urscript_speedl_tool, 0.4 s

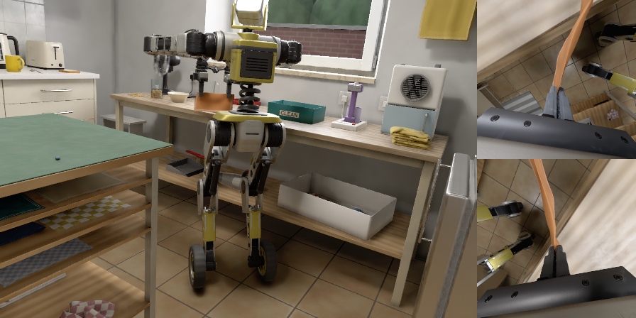R -38 224 2018, 0 100 0, -23 0 97, 2. L -189 224 1984, 0 100 0, 30 0 -95, 2. Base. Camera 1121, 2 28 96, 100 -8 0

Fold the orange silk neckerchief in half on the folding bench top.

speedl(in_tool([0.000, 0.000, 0.000, 0.00, 0.00, 0.00]), a=5) # right
rq_move(254) # right
speedl(in_tool([0.000, 0.000, 0.000, 0.00, 0.00, 0.00]), a=5) # left
rq_move(243) # left
set_base([0.018, -0.004, -0.641])
